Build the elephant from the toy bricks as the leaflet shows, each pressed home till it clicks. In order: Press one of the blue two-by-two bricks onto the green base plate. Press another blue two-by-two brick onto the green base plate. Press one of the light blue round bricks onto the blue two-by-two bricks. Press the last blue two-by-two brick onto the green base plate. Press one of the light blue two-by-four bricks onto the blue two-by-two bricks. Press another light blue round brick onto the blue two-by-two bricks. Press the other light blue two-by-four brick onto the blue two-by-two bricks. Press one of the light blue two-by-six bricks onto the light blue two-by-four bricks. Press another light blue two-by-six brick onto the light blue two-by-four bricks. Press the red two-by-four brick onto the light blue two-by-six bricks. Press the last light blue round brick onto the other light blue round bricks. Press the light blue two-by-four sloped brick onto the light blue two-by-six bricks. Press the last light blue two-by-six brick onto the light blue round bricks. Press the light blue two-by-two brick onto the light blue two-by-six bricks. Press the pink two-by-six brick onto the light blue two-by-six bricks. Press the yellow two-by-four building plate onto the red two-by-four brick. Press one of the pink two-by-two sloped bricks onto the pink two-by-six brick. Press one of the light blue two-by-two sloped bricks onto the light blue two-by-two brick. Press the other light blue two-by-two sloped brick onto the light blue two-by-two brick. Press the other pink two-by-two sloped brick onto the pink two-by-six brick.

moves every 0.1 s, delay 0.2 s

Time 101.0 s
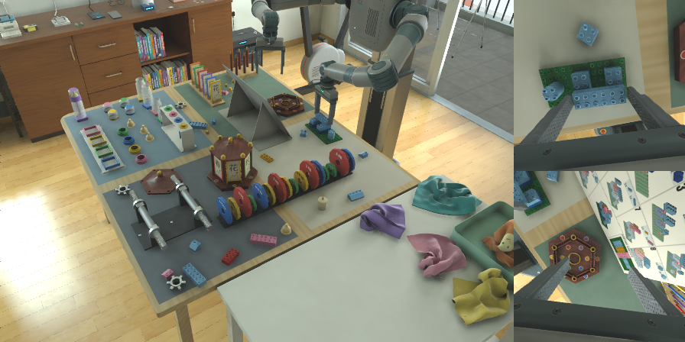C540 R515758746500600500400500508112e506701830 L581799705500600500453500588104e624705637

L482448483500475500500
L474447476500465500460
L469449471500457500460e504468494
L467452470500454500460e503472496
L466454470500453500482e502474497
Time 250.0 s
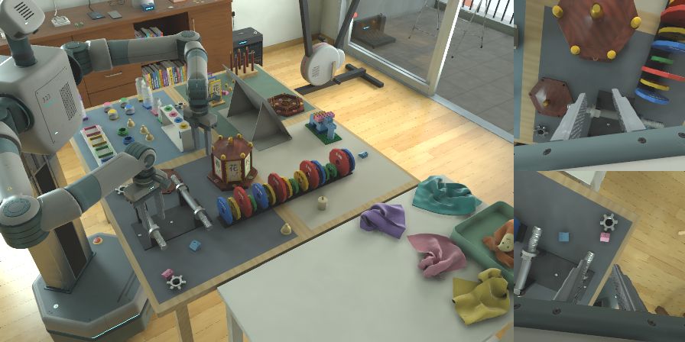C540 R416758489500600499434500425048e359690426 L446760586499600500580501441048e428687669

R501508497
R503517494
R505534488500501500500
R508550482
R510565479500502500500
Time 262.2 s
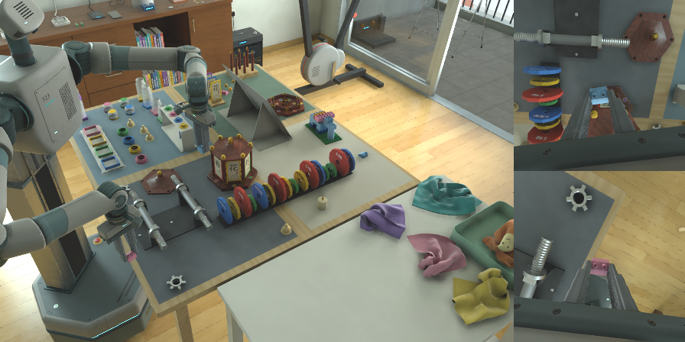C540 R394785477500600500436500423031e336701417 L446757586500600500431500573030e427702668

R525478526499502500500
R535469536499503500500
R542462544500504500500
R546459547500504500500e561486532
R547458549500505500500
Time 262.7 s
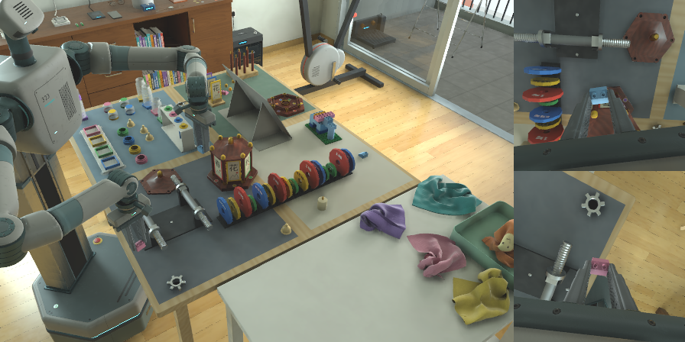C540 R402778486500600500433500426031e346700420 L446757586500600500431500573030e427702668

R547458548500505499500
R545460546500504499500
R539465540500504499500
R528473531
R518482520
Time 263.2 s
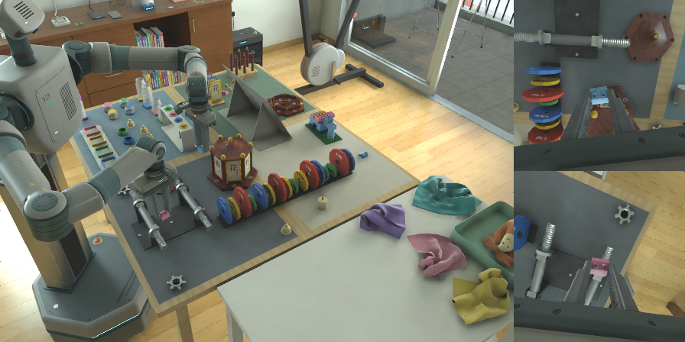C540 R422762505500600500429500430031e370694434 L446757586500600500431500573030e427702668

R508490510
R503495504
hold
hold
hold
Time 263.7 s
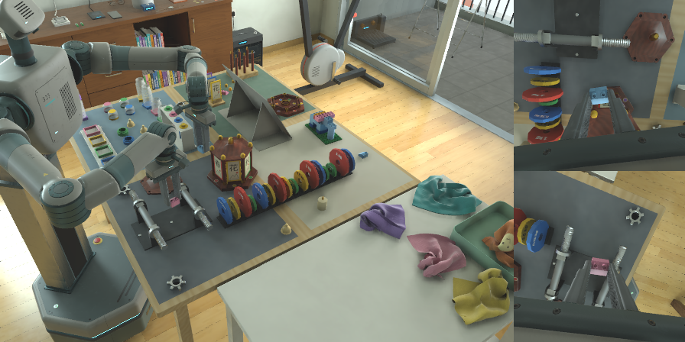C540 R428756512500600500427500431031e379691442 L446757586500600499431500573030e427702669

B498501502
B493504508
B485508517
B476512528
B467516538
B459520546
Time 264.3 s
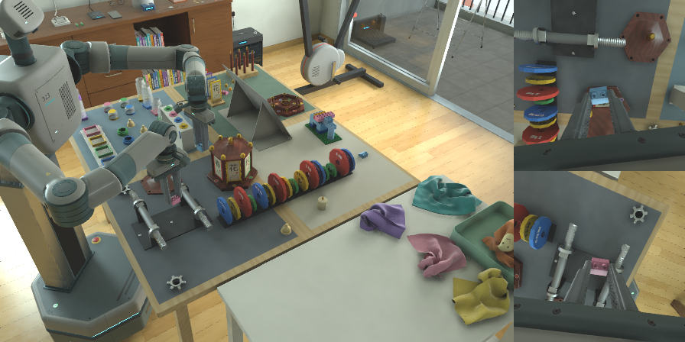C540 R427757518500600500430500429031e380691450 L443758593500600500429500570030e417702678

B452523554
B446525561
B442526566
B439528569
B437529572
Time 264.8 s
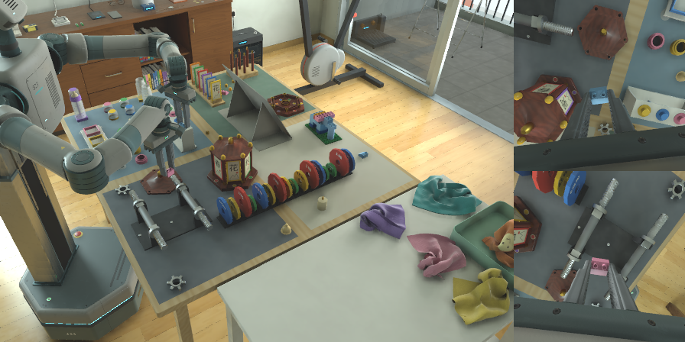C540 R414756560500600500445500417031e381691486 L415758637500600500417500556030e371702717

B435529574
B436529573
B438528571
B441527568
B445525563
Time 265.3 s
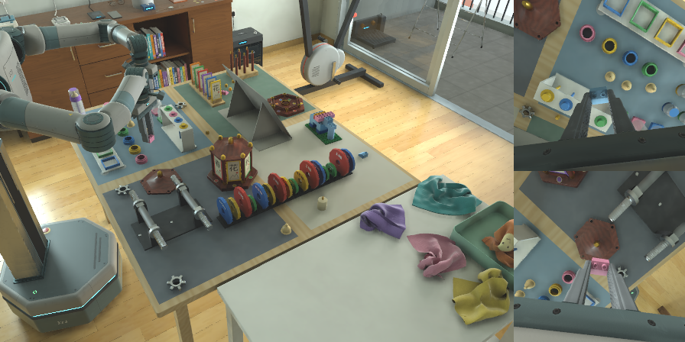C540 R383756612500600499468500405031e371691531 L364757686500600499405501532030e301702751

B450523556
B457520549
B465517542
B473514532
B481510522
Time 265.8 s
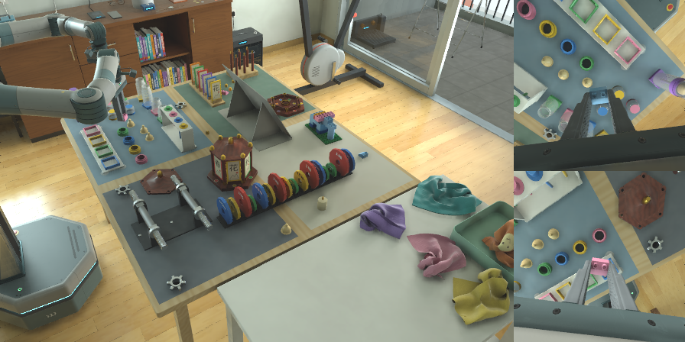C540 R353756643501600499487500401031e359691558 L319757712501600499401501513030e252702763

B490505512
R501500498 B497503503
B499504495
B498509490
B495515485
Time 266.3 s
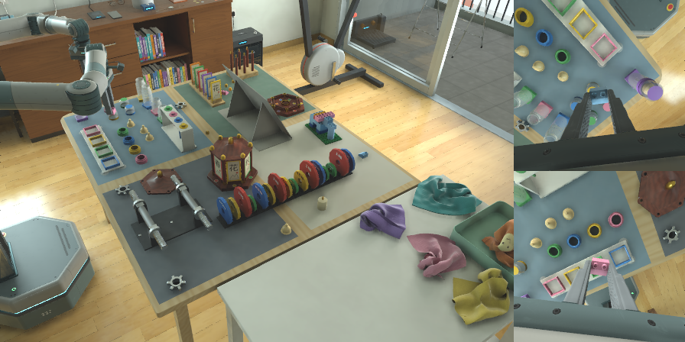C540 R340756653501600500495500400031e353691569 L302757720501600500400501505030e231702765

B494521480
B492526474
B491530470
B490535465
B490539461
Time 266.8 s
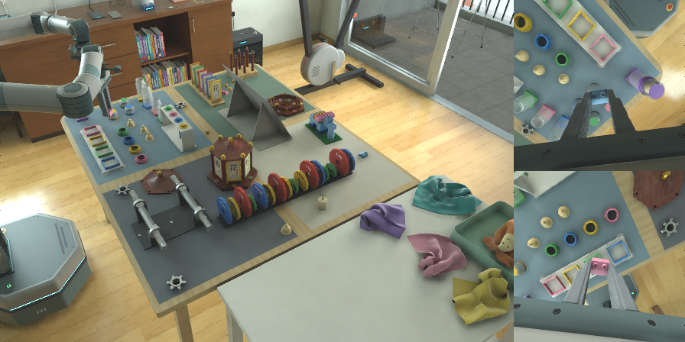C540 R336756650501600500488500401031e343691565 L302757719501600500401501512030e234702769

B489543456
B488548452
B487552448
B486556444
B485559441
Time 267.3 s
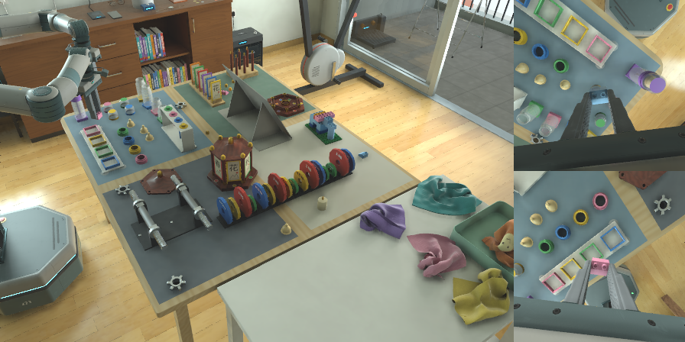C540 R325756644500600500474500404031e319691560 L302757718500600500404500526030e242702778

B485562438
B484564435
B484567433
B483570431
B483572429
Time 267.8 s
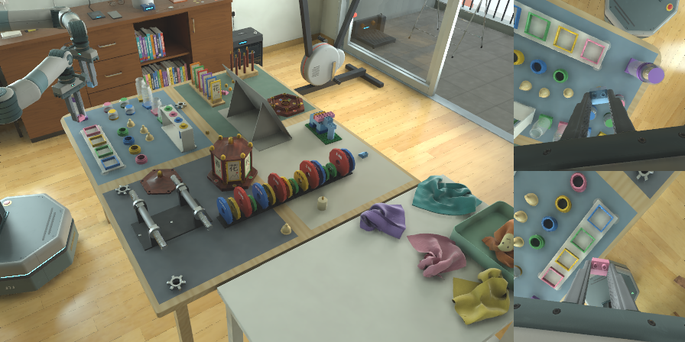C540 R305756640500600500451500413031e275691559 L301757716500600500413500549030e259702790

B483573427
B483573426
B483574426
B482575426
B482575425
